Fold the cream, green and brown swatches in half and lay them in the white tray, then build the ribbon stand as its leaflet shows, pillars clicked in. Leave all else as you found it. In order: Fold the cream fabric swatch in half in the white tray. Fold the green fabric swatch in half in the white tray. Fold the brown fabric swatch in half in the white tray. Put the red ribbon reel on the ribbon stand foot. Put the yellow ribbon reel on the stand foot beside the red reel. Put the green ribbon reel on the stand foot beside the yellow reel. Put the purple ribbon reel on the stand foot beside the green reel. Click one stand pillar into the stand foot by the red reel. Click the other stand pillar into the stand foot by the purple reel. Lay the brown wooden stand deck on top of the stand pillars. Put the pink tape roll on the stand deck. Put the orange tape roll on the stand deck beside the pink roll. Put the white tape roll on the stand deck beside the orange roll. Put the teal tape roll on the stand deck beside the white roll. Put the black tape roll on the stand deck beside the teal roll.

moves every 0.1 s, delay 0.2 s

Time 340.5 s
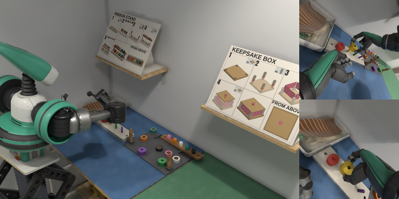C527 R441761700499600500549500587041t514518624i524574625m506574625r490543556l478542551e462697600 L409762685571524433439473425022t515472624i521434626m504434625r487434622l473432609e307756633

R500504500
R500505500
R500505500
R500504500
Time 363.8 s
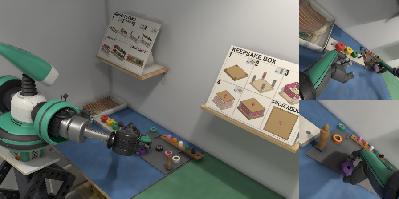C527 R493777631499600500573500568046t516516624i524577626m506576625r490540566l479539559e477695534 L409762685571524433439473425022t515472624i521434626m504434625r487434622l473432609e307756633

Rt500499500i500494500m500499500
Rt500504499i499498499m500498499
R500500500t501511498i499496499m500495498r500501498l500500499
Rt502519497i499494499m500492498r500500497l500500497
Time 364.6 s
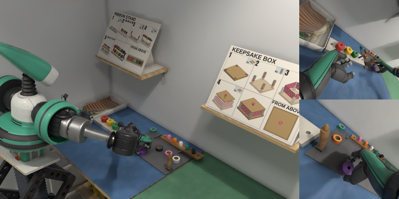C527 R493777631499600500573500568040t515518624i524573625m506574625r490540562l479539556e477695535 L409762685571524433439473425022t515472624i521434626m504434625r487434622l473432609e307756633

Rr500500497l501501498
Rt501518497l500500498
R500494500
R500485501r500501498l500500498
R501472501e500488495
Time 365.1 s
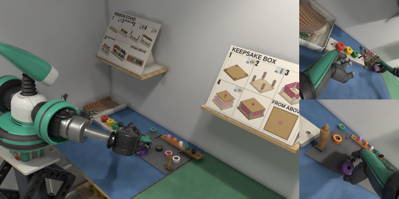C527 R493776631499600500573501568040t516518624i524573625m506573625r490540559l479540553e477695534 L409762685571524433439473425022t515472624i521434626m504434625r487434622l473432609e307756633

R500460501
R498453506t500518497m500491498r500501498l500501499
R492455514500498500500
R488459522500496500500
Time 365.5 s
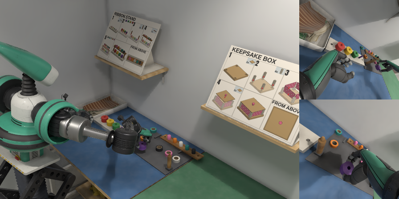C527 R493762632500600500574500568040t515518624i524573625m506573625r490541557l479541552e476690532 L409762685571524433439473425022t515472624i521434626m504434625r487434622l473432609e307756633

R486463526500495500500t501518496r499502499
R481471531500495500500
R476485535500495500500e506496534
R472495539500494500500e505498540
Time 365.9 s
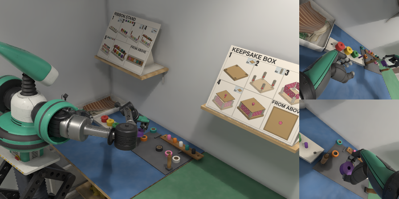C527 R487747642500600500569500572040t515518624i524573625m506573625r490543556l478541551e478688539 L409762685571524433439473425022t515472624i521434626m504434625r487434622l473432609e307756633

R471498540500494500500e503500541
R470498541500494501500e501502542
R470498540500494501500e498503543
R472502539501494500500e496503541
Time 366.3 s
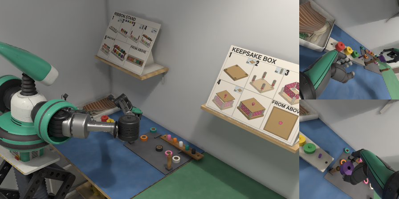C527 R476745658499600500563501577040t515518624i524573625m506573625r490543556l478541551e480688555 L409762685571524433439473425022t515472624i521434626m504434625r487434622l473432609e307756633

R473509537501494500500e493505539
R476519533501494500500e492509535
R480528528501495500500e491513530
R486533519500497500500
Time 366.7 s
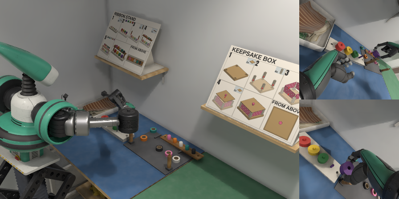C527 R465749674499600500556501583040t515518624i524573625m506573625r490543556l478541551e477690571 L409762685571524433439473425022t515472624i521434626m504434625r487434622l473432609e307755633

R493530509
R498521502501499500500
hold
hold
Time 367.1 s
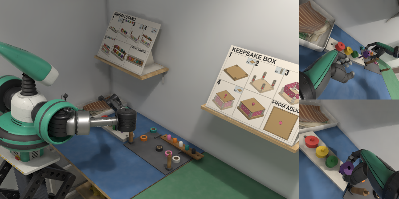C527 R461760679499600500554501584040t515518624i524573625m506573625r490543556l478541551e475695577 L409762685571524433439473425022t515472624i521434626m504434625r487434622l473432609e307756633

hold
hold
hold
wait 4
R500502499
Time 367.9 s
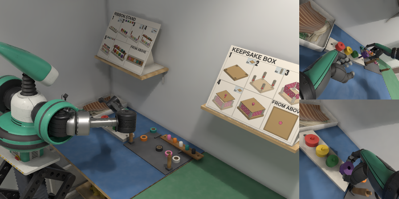C527 R461761679499600500553500584040t515518624i524573625m506573625r490543556l478541551e475695577 L409762685571524433439473425022t515472624i521434626m504434625r487434622l473432609e307756633

R500503499
R499504499
R499504500
R499505500
R500504500
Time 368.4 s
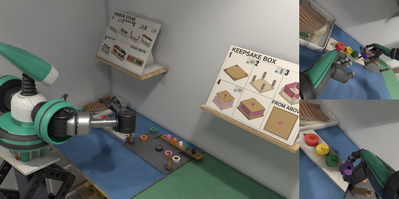C527 R461762679499600500554500584040t515518624i524573625m506573625r490543556l478541551e475696577 L409762685571524433439473425022t515472624i521434626m504434625r487434622l473432609e307756633

R500504499
R500504499
hold
R500501500
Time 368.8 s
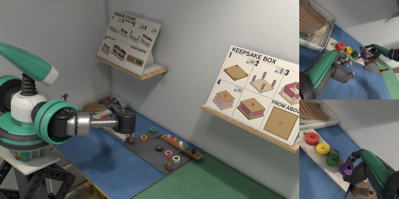C527 R461764679499600500554500584040t515518624i524573625m506573625r490543556l478541551e475697577 L409762685571524433439473425022t515472624i521434626m504434625r487434622l473432609e307756633

hold
hold
hold
R500502500
